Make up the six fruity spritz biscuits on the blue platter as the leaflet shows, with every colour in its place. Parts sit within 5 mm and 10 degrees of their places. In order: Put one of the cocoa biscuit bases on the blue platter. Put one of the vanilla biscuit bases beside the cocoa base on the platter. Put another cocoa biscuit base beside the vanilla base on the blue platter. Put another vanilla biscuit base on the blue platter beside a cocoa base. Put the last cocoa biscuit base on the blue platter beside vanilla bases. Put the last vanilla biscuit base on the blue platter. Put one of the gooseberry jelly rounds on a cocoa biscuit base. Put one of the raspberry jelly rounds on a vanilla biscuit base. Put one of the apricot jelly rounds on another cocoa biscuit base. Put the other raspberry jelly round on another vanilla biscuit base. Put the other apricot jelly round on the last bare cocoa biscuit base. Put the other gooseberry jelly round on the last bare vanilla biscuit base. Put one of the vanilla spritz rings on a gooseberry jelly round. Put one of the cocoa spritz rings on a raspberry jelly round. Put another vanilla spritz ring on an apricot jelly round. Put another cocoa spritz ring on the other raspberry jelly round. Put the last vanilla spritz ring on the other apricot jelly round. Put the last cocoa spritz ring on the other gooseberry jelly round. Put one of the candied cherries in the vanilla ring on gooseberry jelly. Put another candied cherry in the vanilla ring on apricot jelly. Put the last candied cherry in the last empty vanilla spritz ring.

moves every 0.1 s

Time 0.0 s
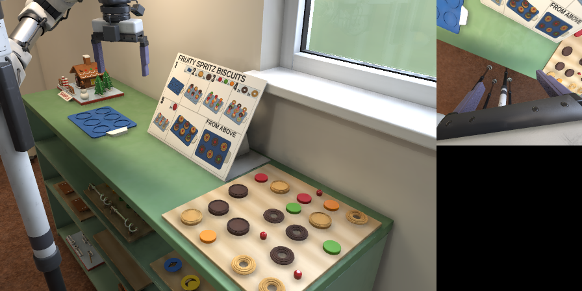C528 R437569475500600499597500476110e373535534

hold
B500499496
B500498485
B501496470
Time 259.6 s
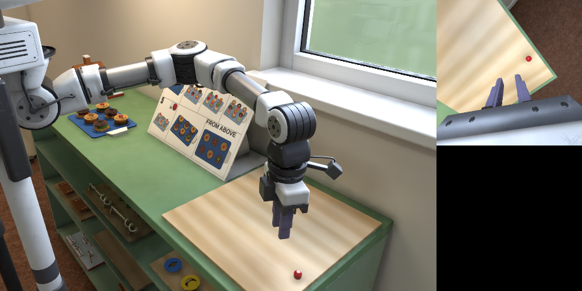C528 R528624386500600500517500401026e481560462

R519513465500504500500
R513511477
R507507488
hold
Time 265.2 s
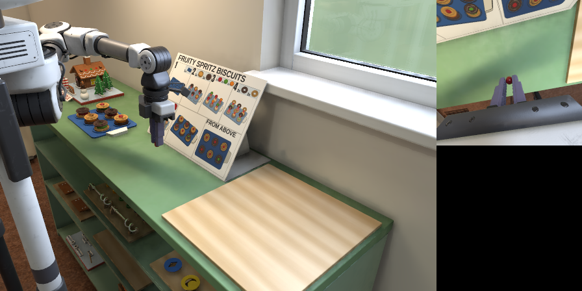C528 R452620479495600495565499424014e380558526

R464501543500493500500
R463501544500492500500
R462501544501492501500
R463501543501493501500
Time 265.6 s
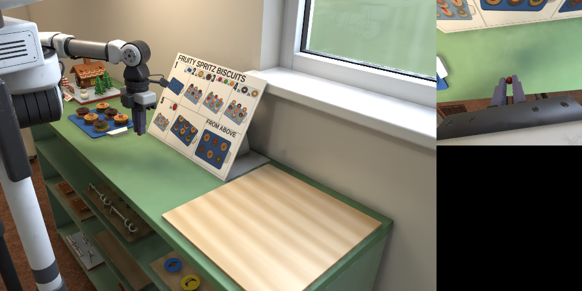C528 R436621498496600495573499432014e353561517

R463501543501493500500
R463501543501493500500
R462500543501493500500
R463500543501492500500
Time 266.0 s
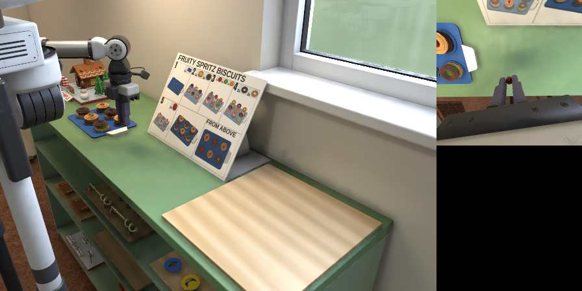C528 R421621517497600495580499440014e335564505

R463500543501492500500
R463500543502492500500
R462499543502492500500e484507483
R462499542502492500500e489506487
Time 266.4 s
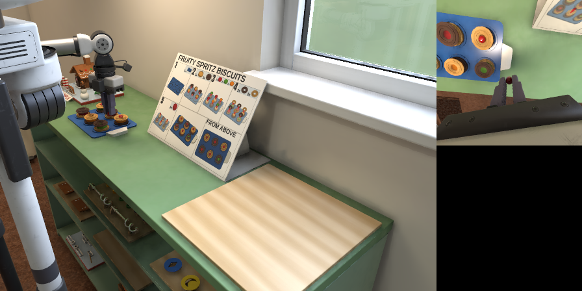C528 R405621535499600496587499450014e327566496

R462500542502492500500
R462501542502492500500
R463503541502493499500
R464506539502494499500
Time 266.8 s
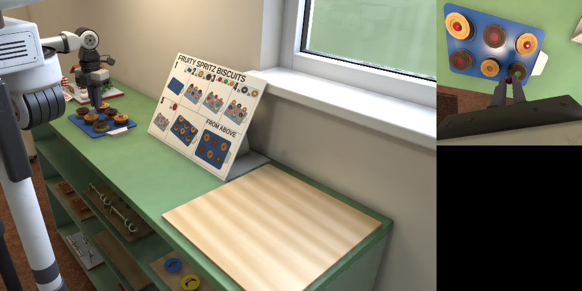C528 R389621553500600499592499460014e324567493

R470508531501495500500
R480508520
R490506511
R496503504
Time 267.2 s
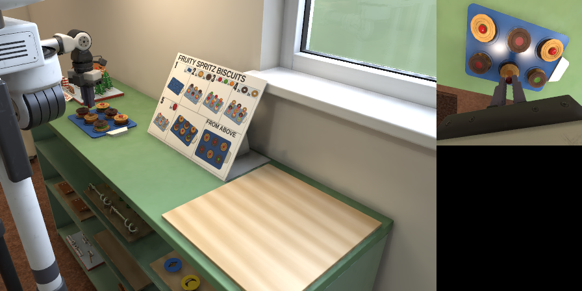C528 R381624561500600499593499463014e324569493

R499500501
R500499500501500500500
hold
hold
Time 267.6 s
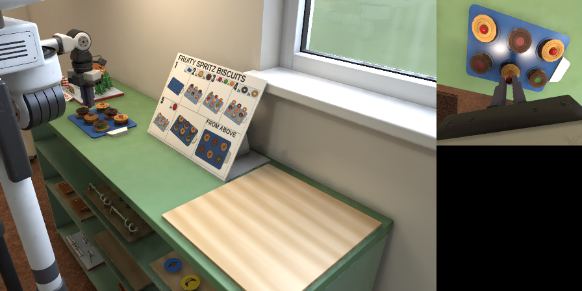C528 R381624561500600500593500463014e323569492

R501510499
R501519498500500501500
R500519498
R500515499
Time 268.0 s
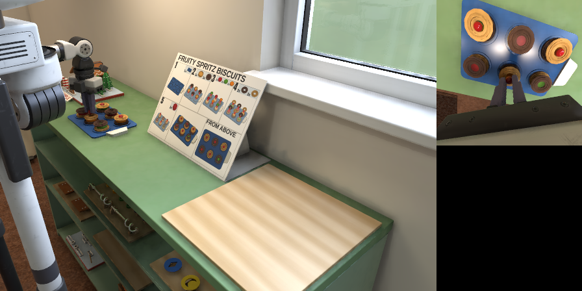C528 R381631561499600500593500463014e323572492

R500510500
R500506500
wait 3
R500500500500500500531
hold
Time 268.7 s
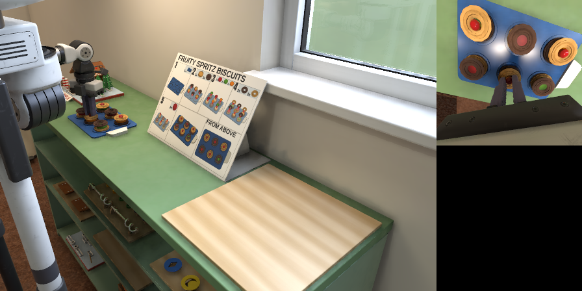C528 R381633561499600500593500463014e323573492

hold
hold
hold
hold
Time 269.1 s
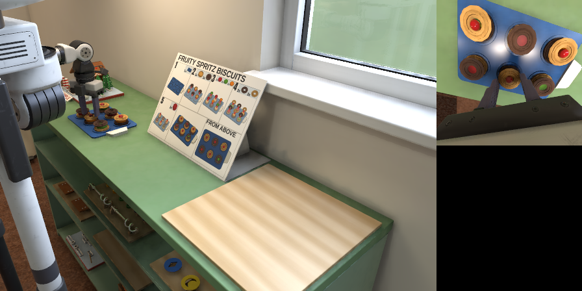C528 R381633561499600500593500463045e323573492

R500496500
R500488500
R502476502
R504462504
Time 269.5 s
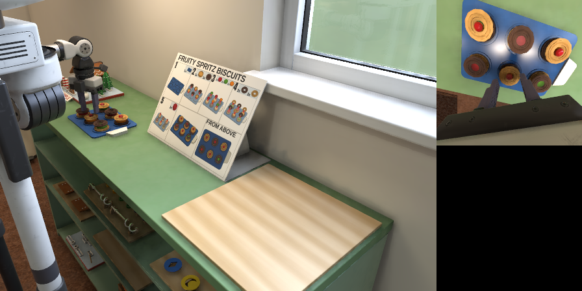C528 R381628561499600500593500463045e323570493

R508455509500500499500
R512454516
R515456519
R516460520
